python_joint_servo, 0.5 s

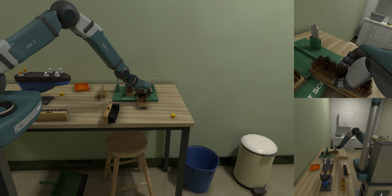R joints -39 49 93 -9 41, 570 461 55, -4 48 -88, 99 14 3, 36, tips 15 21 124, 21 72 125, 4 71 125. Torso joints 588. Base. Camera 541 -649 522, 5 91 -40, 100 -4 2
arm.servo_j([-0.686, 0.857, 1.629, -0.165, 0.710])
arm.gripper.move(0.036)
arm.move_thumb(0.015, 0.021, 0.124)
arm.move_index(0.021, 0.072, 0.125)
arm.move_middle(0.004, 0.071, 0.125)
torso.move(0.588)
base.move(0.000, 0.000, 0.000)

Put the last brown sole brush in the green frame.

arm.servo_j([-0.709, 0.883, 1.617, -0.229, 0.789])
arm.gripper.move(0.021)
arm.move_thumb(0.016, 0.032, 0.122)
arm.move_index(0.020, 0.064, 0.124)
arm.move_middle(0.004, 0.069, 0.124)
